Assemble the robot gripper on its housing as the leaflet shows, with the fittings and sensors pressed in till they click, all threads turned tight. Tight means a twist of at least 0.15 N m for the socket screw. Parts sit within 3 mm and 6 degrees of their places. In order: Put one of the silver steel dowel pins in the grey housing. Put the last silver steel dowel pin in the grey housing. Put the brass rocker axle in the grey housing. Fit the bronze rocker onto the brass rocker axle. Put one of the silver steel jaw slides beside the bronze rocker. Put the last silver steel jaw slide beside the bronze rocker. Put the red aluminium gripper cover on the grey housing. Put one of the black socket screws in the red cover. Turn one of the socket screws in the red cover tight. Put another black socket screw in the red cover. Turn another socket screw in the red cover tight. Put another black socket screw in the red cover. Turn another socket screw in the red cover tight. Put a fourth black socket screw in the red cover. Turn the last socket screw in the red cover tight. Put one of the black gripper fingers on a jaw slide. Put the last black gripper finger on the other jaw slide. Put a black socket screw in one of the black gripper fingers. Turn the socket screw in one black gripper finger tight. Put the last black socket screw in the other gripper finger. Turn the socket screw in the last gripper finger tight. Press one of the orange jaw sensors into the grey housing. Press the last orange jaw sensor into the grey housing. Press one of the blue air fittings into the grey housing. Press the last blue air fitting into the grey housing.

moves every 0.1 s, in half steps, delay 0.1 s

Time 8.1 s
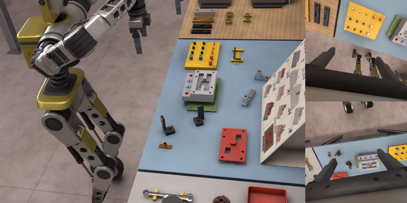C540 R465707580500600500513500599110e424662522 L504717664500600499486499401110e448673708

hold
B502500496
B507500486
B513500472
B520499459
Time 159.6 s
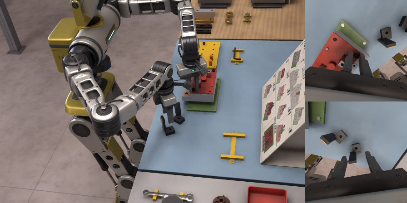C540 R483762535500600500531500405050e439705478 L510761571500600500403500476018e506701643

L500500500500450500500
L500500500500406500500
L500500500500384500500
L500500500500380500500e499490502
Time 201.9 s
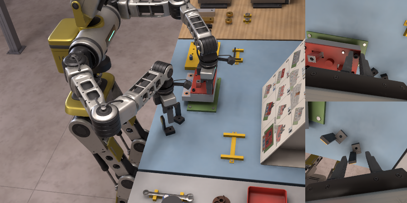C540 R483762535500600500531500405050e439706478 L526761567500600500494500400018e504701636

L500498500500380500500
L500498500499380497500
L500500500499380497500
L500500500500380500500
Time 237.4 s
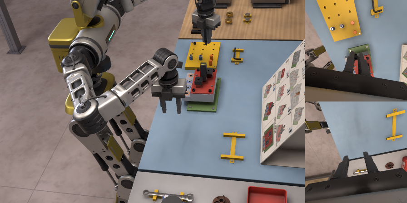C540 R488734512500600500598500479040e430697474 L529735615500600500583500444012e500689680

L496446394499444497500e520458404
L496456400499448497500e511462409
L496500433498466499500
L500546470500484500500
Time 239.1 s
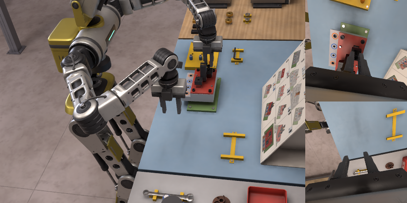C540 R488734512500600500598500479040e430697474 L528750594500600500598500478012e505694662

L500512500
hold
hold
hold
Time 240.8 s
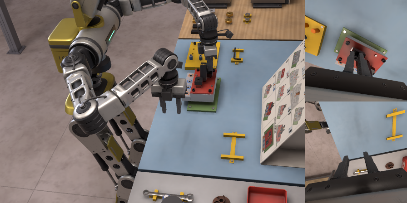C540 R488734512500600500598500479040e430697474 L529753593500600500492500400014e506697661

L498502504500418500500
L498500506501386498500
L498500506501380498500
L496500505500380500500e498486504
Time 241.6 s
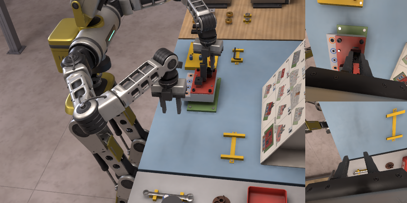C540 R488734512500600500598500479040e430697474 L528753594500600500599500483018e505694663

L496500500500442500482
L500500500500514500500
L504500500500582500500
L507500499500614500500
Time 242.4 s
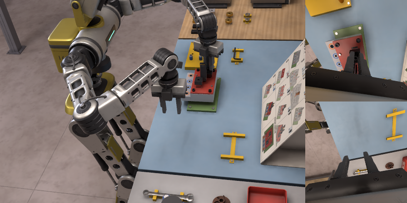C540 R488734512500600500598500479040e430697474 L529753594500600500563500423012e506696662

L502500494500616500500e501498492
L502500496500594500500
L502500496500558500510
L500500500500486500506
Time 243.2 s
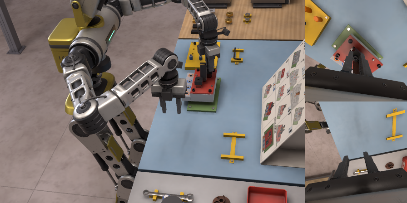C540 R488734512500600500598500479040e430697474 L529753593500600500549500413018e506696662

L496500505498380499500e499490508
L495500502498380499500
L493500501500384500500
L494502499500406500500
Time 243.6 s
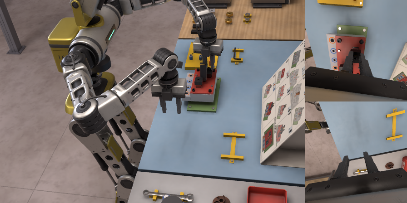C540 R488734512500600500598500479040e430697474 L528753594500600500599500483018e505694663

L498500499500442500482
L503500499500514500500
L504500500500582500500
L505500498500614500500
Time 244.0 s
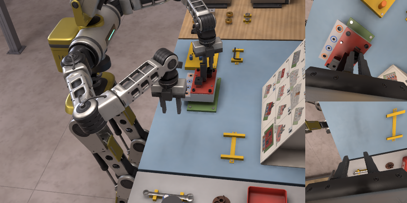C540 R488734512500600500598500479040e430697474 L528753594500600500600500500012e505695663

L505500498500620500500
L506500496500620500500
L504500495500620500500
L502500494500620500500
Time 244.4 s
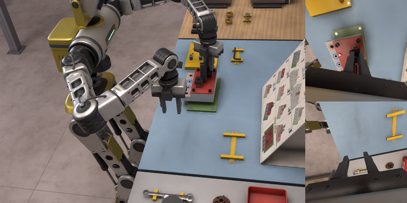C540 R488734512500600500598500479040e430697474 L529753594500600500563500423012e506697662

L502500494500616500500
L502500494499594502500
L502500496500558500510
L500500500500486500505e499488497
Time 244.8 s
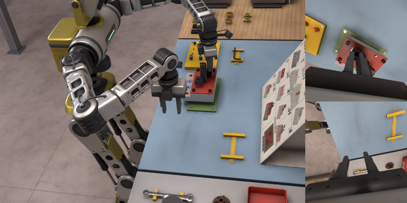C540 R488734512500600500598500479040e430697474 L529753593500600500493500400012e506697661

L498500504500418500500
L498498506500386500500
L498498506501380498500
L498500506501380498500
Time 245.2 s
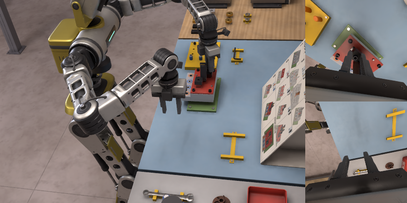C540 R488734512500600500598500479040e430698474 L529753593500600500549500413022e506695662

L496502505500380500500
L495500502498380499500
L496500500499384497500
L496500500500406500500
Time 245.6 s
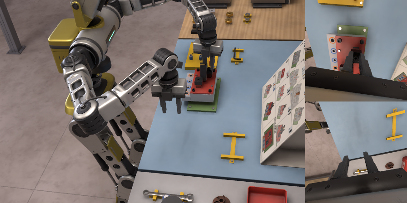C540 R488734512500600500598500479040e430698474 L528753594500600500599500483017e505695663

L497500501500440500483
L502500501500514500500
L504500500500582500500
L505500498500614500500
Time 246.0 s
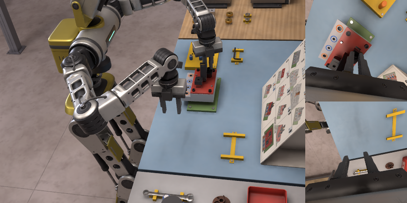C540 R488734512500600500598500479040e430698474 L528753594500600500600500500012e505695663

L505500498500620500500
L506500496500620500500e501498492
L504500495502620501500
L502500494500620500500
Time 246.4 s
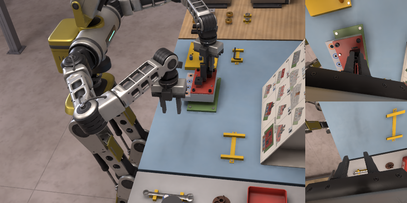C540 R488734512500600500598500479040e430698474 L529753594500600500564500423012e506696662

L502500494499616502500
L502500496500594500500
L501500498500558500510
L500500500500486500506
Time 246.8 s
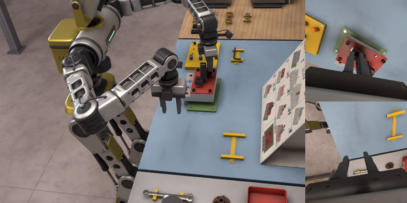C540 R488734512500600500598500479040e430698474 L529753593500600500494500400012e506697661

L500500504500418500500
L498500504501386498500
L498500506501380498500
L496500505500380500500e499492508
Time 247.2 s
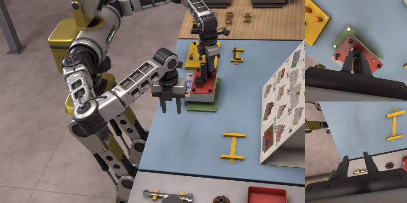C540 R488734512500600500598500479040e430698474 L529753593500600500549500413018e506696662

L496500505498380499500
L495502502498380499500
L496502500500384500500
L496500500500406500500e499488497
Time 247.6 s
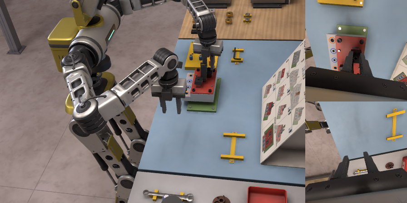C540 R488734512500600500598500479040e430697474 L528753594500600500599500484018e505695663

L496498500500434500500
L498498499500464500500
hold
hold
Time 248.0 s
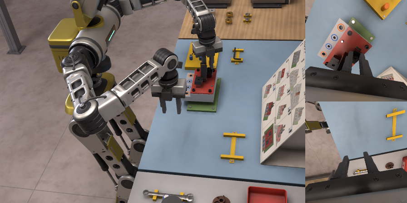C540 R488734512500600500598500479040e430697474 L527753594500600500597500526018e505694663

hold
hold
L502500501500550500482
L504500500500600500500
L506500501500618500500
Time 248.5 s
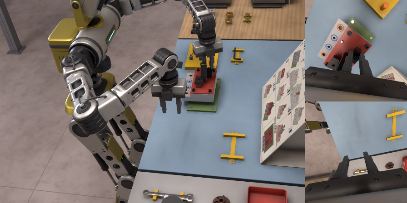C540 R488734512500600500598500479040e430697474 L528753594500600500600500501012e505695663

L505500498500620500500
L505500498500620500500
L504500495500620500500
L504502495502620501500
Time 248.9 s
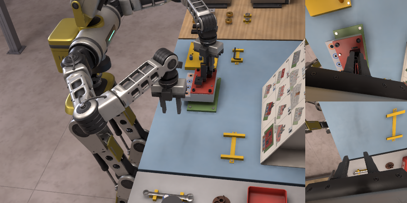C540 R488734512500600500598500479040e430697474 L529753594500600500564500423012e506696662

L502502494502616501500
L502500496500594500500
L502500496500558500510
L500500500500486500506
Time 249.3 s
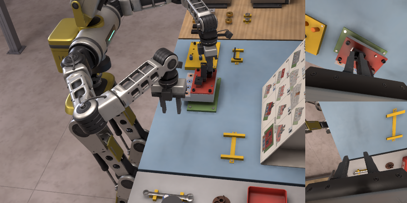C540 R488734512500600500598500479040e430697474 L529753593500600500493500400012e506697661

L498502504500418500500e499490502
L498500506500386500500
L498498506500380500500
L496500505500380500500
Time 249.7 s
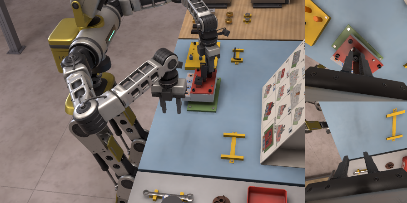C540 R488734512500600500598500479040e430697474 L529753593500600500549500413018e506696662

L496502505501380498500
L497500503501380498500
L496500500498384499500
L496500500498406499500
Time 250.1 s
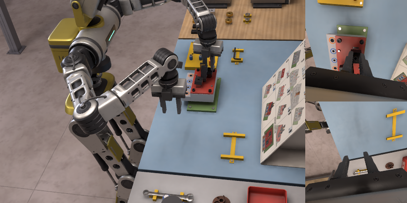C540 R488734512500600500598500479040e430697474 L528753594500600500599500484018e505695663

L497500501500442500482
L500500500500514500500
L504500500500582500500e500496500
L505500498500614500500
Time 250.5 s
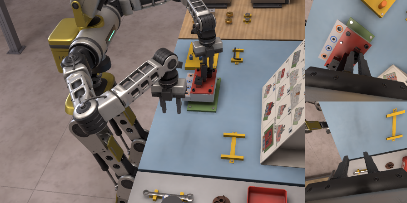C540 R488734512500600500598500479040e430697474 L528753594500600500600500501012e505695663

L505500498502620501500
L504500495502620501500
L502500494500620500500
L502500494499620502500
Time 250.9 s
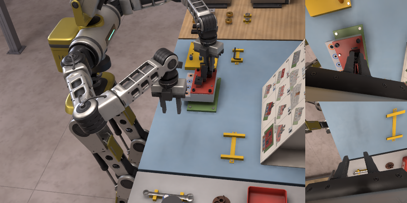C540 R488734512500600500598500479040e430697474 L529753594500600500564500423012e506696662

L502500494501616503500
L500500496502594501500
L499500497500558500510
L499500502500486500505
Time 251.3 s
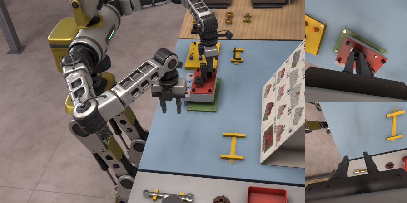C540 R488734512500600500598500479040e430697474 L529754593500600500493500400012e506697661

L500500504500418500500
L499500506500386500500e499490502
L498500506500380500500
L496500505501380498500
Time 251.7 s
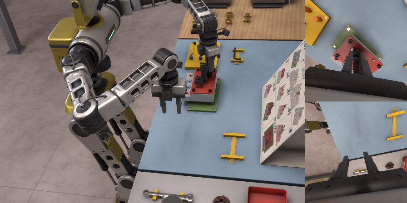C540 R488734512500600500598500479040e430697474 L529754594500600500549500413017e506696662

L497500503501380498500
L497500503500380500500
L495500502498384499500
L496500500498406499500
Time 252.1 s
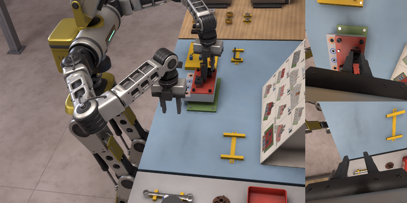C540 R488734512500600500598500479040e430697474 L528754594500600500599500484017e505695663

L496500498500442500483
L500500500502514501500
L504500500500582500500
L505500498500614500500e500502500
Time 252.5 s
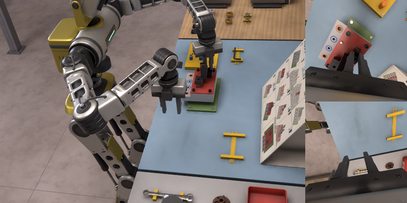C540 R488734512500600500598500479040e430697474 L528754594500600500600500501012e505696663

L505500498500620500500
L503500497500620500500
L504500495502620501500
L502500494502620501500
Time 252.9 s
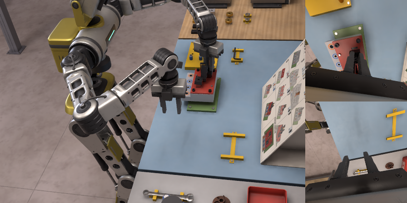C540 R488734512500600500598500479040e430697474 L529754594501600500564499423012e506696662

L502500494499616502500
L500500496499594502500
L499500497502558501510
L499500502500486500506
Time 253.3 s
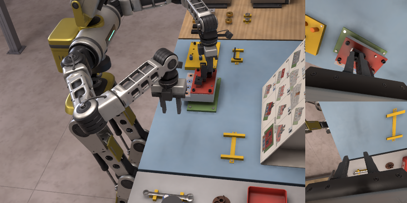C540 R488734512500600500598500479040e430697474 L529754593500600500494500400012e506698661

L500500504500418500500e499490502
L499500506500386500500
L498500506500380500500
L496500505501380498500
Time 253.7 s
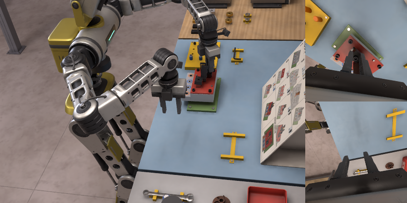C540 R488734512500600500598500479040e430697474 L529754594500600500549500413018e506696662

L497500503501380498500
L495500502498380499500
L495500502498384499500
L496500500500406500500
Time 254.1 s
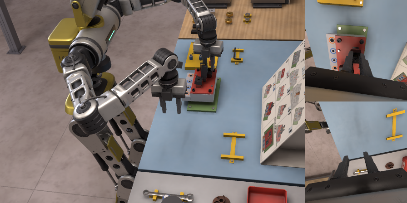C540 R488734512500600500598500479040e430697474 L528754594500600500599500484018e505696663

L498500499500442500482e500488496
L500500500500514500500
L504500500500582500500
L505500498500614500500
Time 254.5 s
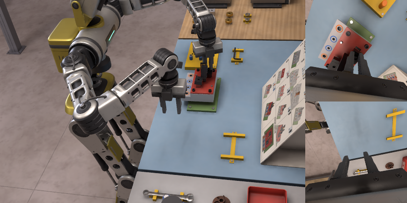C540 R488734512500600500598500479040e430697474 L528754594500600500600500501012e505695663

L505498498500620500500
L503498497500620500500
L504500495502620501500
L502500494502620501500
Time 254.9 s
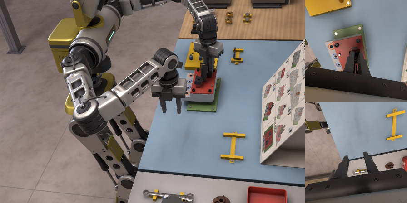C540 R489734512500600500598500479040e430697474 L529754594500600500564500423012e506696662

L502500494499616502500
L502500496499594502500
L499500497500558500510
L499500502501486498506
